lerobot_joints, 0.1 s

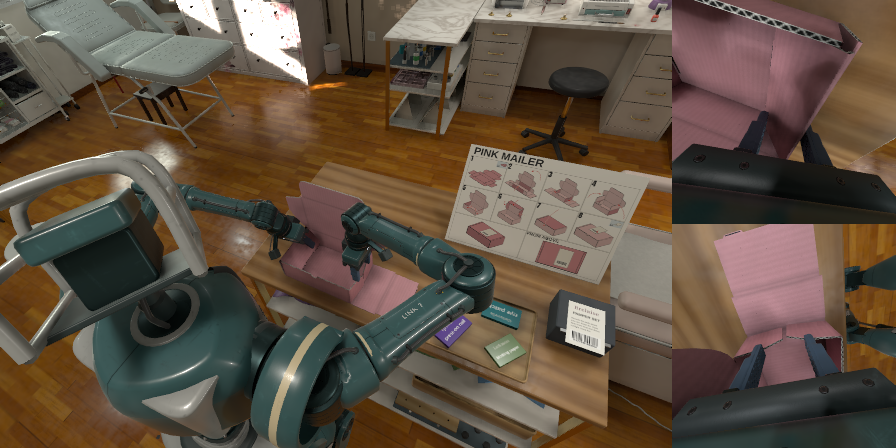R joints 90 35 -102 105 87 -78 -18, 433 -123 79, 0 0 -100, -100 5 0, 55. L joints 82 39 -103 111 57 -59 82, 472 89 50, 37 -21 -90, 5 98 -20, 44. Torso joints 428. Base. Camera -60 -378 897, 56 36 -74, 44 -89 -10
{"right_j1.pos": 89.5, "right_j2.pos": 35.4, "right_j3.pos": -101.7, "right_j4.pos": 104.8, "right_j5.pos": 86.6, "right_j6.pos": -78.4, "right_j7.pos": -17.6, "right_grip.pos": 50, "left_j1.pos": 82.4, "left_j2.pos": 38.6, "left_j3.pos": -102.8, "left_j4.pos": 111.3, "left_j5.pos": 57.2, "left_j6.pos": -59.5, "left_j7.pos": 82.1, "left_grip.pos": 40, "t1.pos": 427.7, "forward.pos": 0.0, "left.pos": 0.0, "turn_left.pos": 0.0}

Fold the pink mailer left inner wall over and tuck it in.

{"right_j1.pos": 88.8, "right_j2.pos": 35.3, "right_j3.pos": -102.1, "right_j4.pos": 104.1, "right_j5.pos": 86.6, "right_j6.pos": -78.0, "right_j7.pos": -18.2, "right_grip.pos": 50, "left_j1.pos": 82.3, "left_j2.pos": 37.6, "left_j3.pos": -103.2, "left_j4.pos": 111.2, "left_j5.pos": 55.5, "left_j6.pos": -60.7, "left_j7.pos": 83.3, "left_grip.pos": 39, "t1.pos": 427.1, "forward.pos": 0.1, "left.pos": 0.0, "turn_left.pos": 0.0}
